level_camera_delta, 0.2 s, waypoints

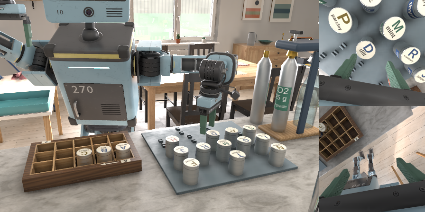R -495 115 896, 0 100 0, -100 0 3, 110. L 179 402 860, 0 100 -1, -54 -1 -84, 68. Base. Camera 505, 0 35 94, 100 -1 0

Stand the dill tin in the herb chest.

R500500500 L522500507501501500500 B500500500
